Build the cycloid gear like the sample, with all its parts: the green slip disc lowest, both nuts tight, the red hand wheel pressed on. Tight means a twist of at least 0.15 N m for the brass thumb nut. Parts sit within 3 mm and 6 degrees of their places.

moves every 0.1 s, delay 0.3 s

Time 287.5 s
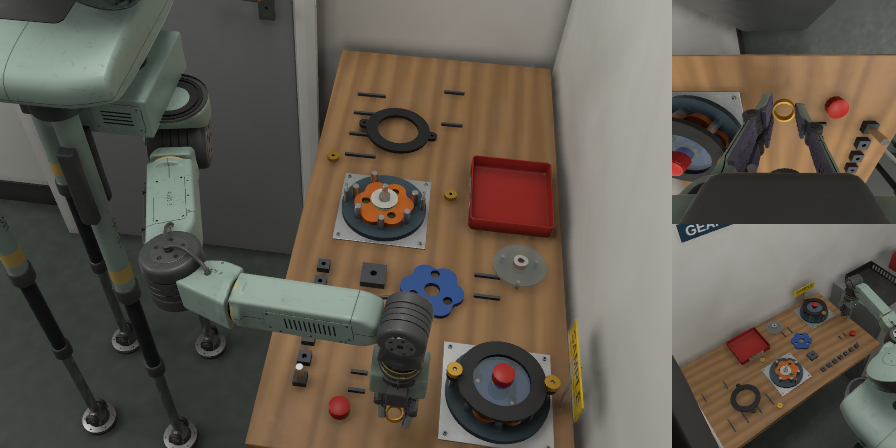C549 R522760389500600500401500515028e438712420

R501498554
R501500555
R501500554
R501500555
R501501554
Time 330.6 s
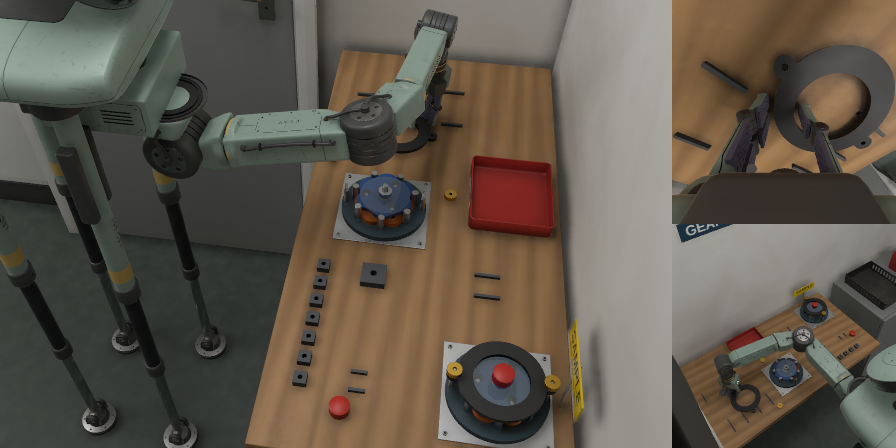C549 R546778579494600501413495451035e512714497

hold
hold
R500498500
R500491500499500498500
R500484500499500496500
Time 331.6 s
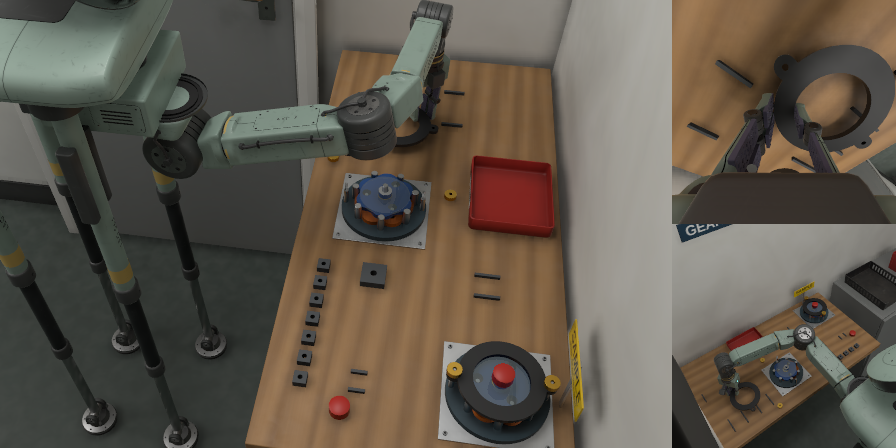C549 R546771579500600500413500451026e511710496

hold
R500492500
R500481500
R499469498
R498463492
R496470476
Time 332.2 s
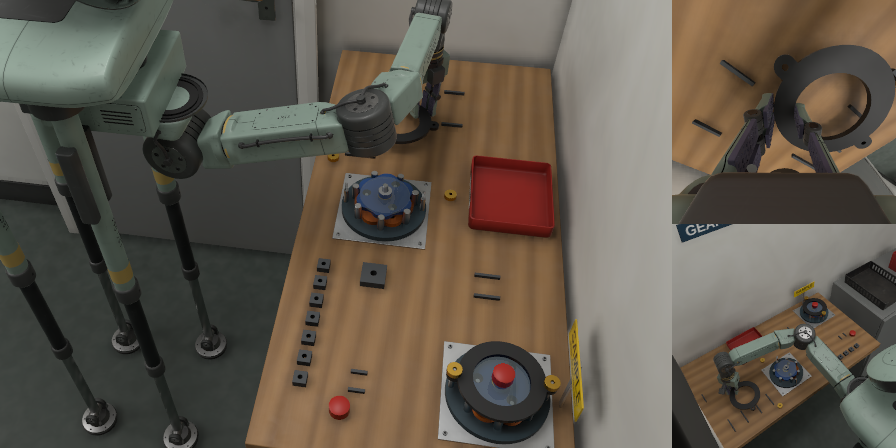C549 R546769579500600500413500451026e510709496

R492481462500499501500
R491492453500498501500
R490497451
R490499449499498501500
R490500449499498501500
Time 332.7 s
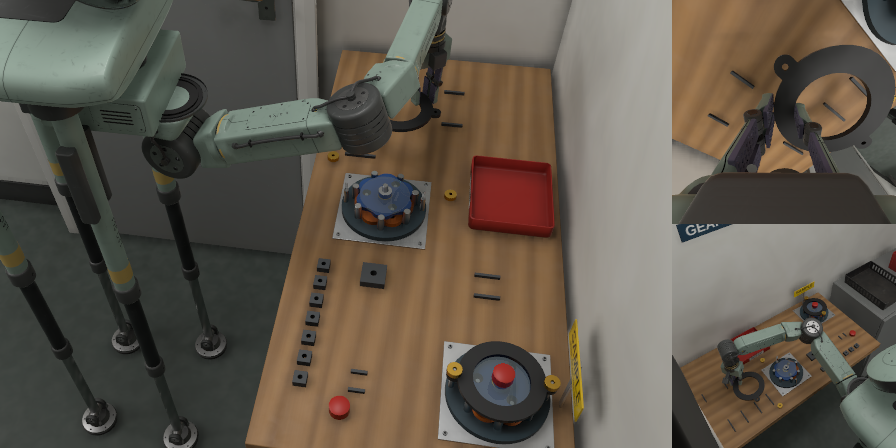C549 R544754570500600500413500450026e506701488

R490501450500498501500
R490500450500498501500
R490500451
R491501455499499501500
R493507465499499501500
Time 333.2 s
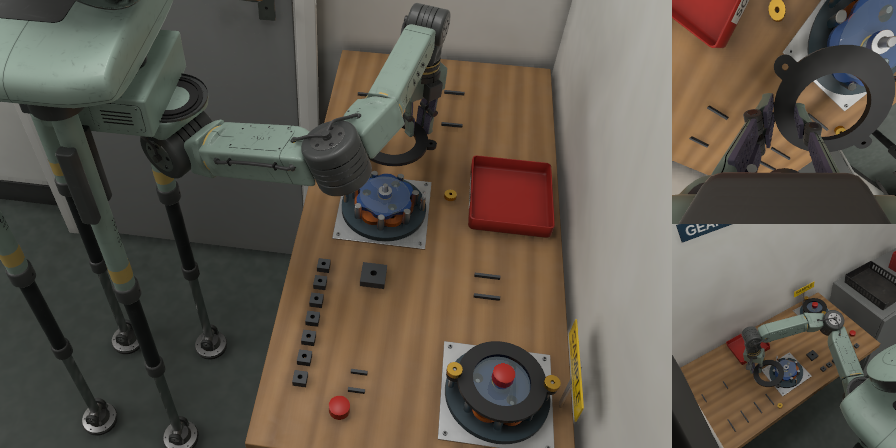C549 R539753542500600500415500447026e496701463

R495513476
R498515487
R500512496500499500500
R499507500
hold
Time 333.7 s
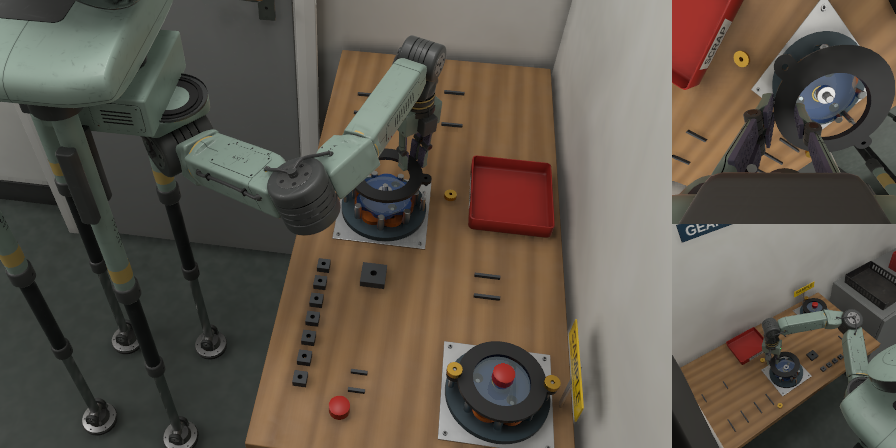C549 R535756521500600500416500445026e485704446

hold
R501499500
hold
hold
hold
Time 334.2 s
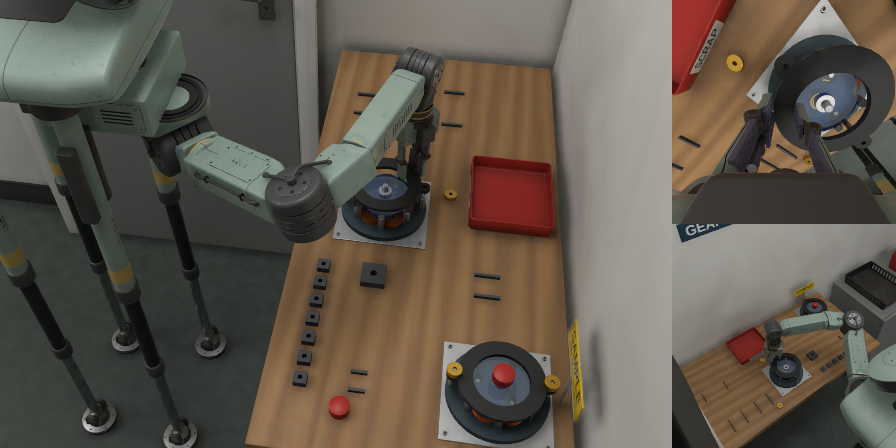C549 R534759520500600500417500444026e484706445

R500501500
R500503499
R500504499
R500505500
R500507500
R500508500
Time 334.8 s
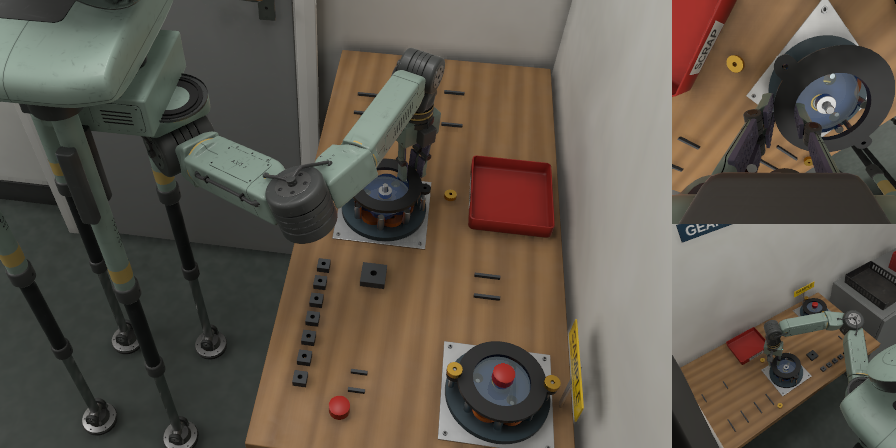C549 R535760519500600500417500445026e484707445

R500508500
R500508500
R500506500
R500503500
hold
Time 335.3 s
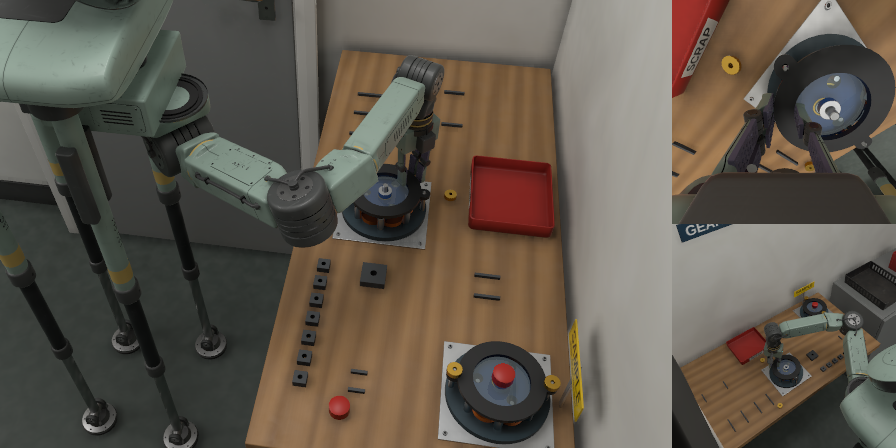C549 R535764520500600500417500445026e484708445

hold
R500500500500501500514
R500500500500501500508
hold
hold
hold
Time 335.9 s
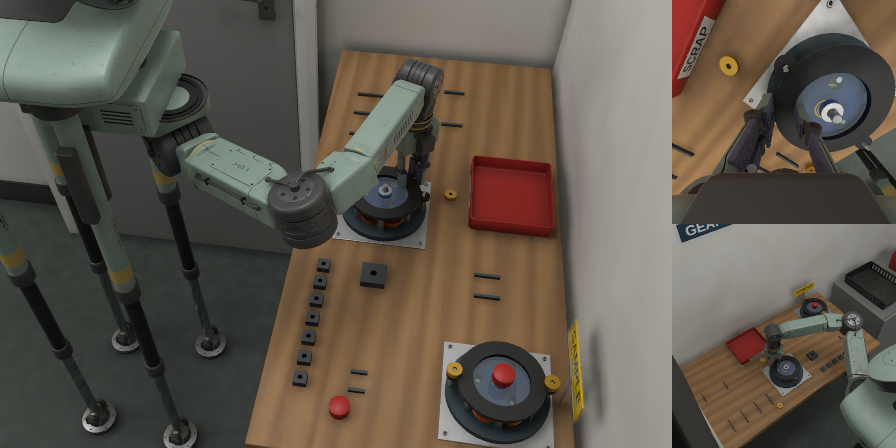C549 R535765520500600500416500445029e485709445

hold
R500492500
R503482500500499500500
R514476500500496500500
R527475501500494500503
R539485501500492500500
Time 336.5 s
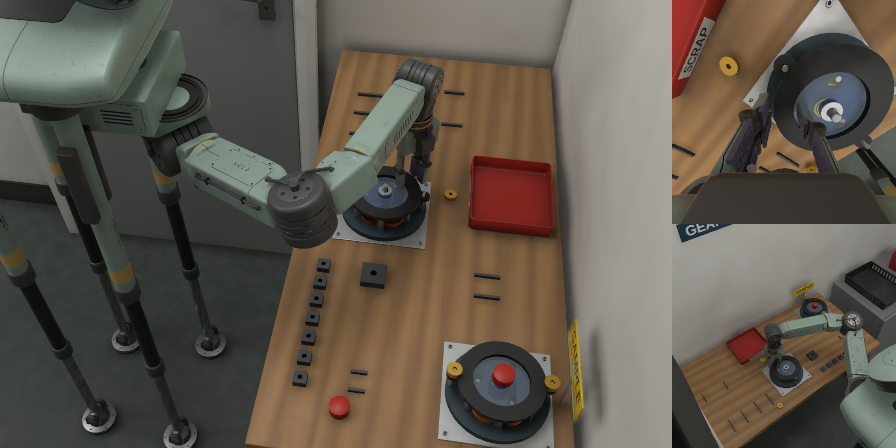C549 R535764520500600500416500445034e484708445

R543498501500491500500
R538511501500492499500
R527521500500494499500
R514527500499496499500
R505528500
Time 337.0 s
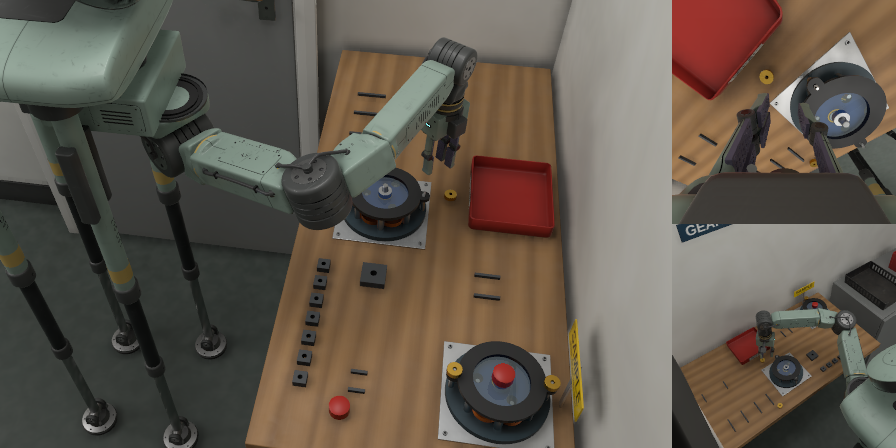C549 R550755520499600500423500436037e491706453

R501523500
R500515500
R500508500
hold
hold
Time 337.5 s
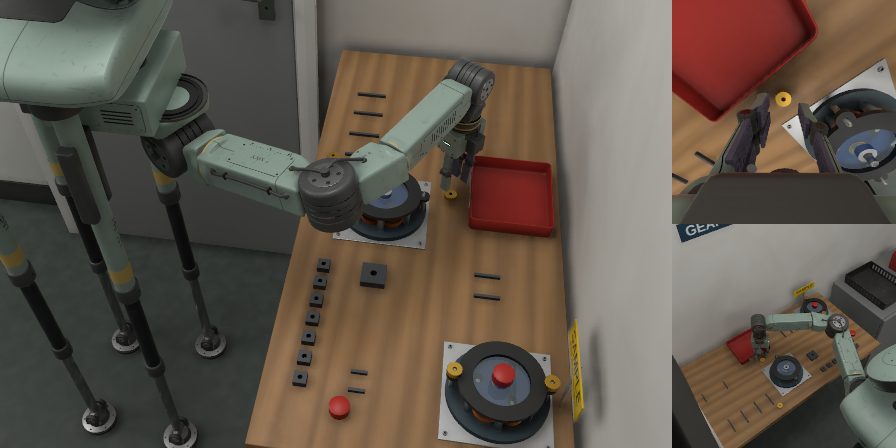C549 R558768520500600499428499431037e495713456

hold
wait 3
R500506500501500500500
R500512500
R500514500
R499512500
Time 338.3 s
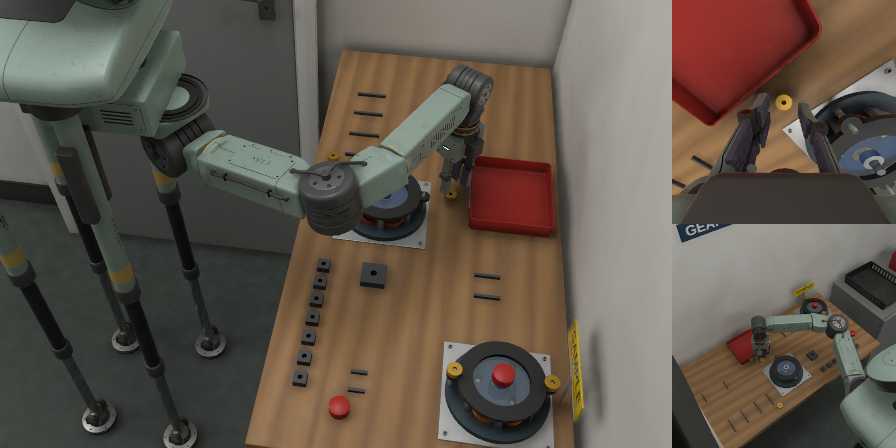C549 R558770520500600500428500431037e495714456

R499511500
R500509500
R500506500
hold
hold
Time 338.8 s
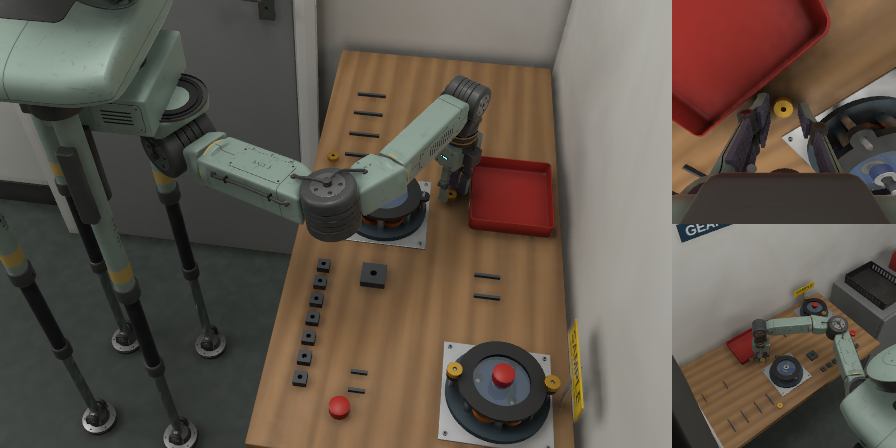C549 R558776520500600500427500431037e495717455

R500500500500500500476
hold
hold
hold
hold
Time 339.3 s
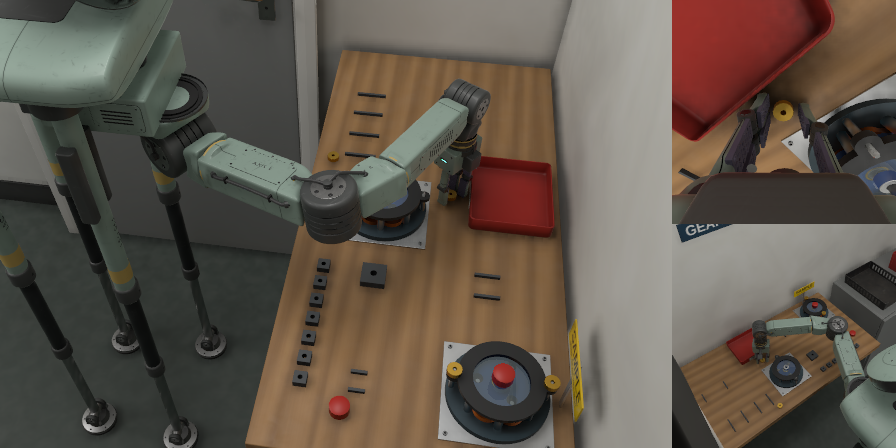C549 R558778520500600500428500431036e495718454

hold
hold
hold
R500498500
R500491500
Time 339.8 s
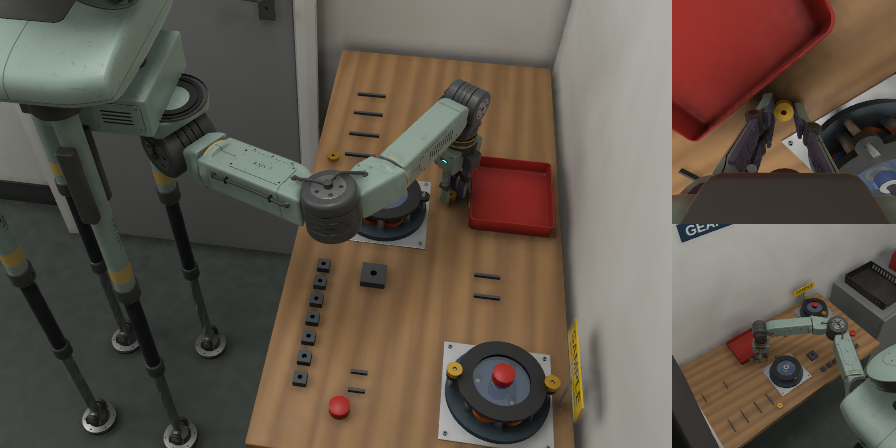C549 R558778520500600500428500431024e495718454

R501484500
R500482500
R500486501
R500492500
hold
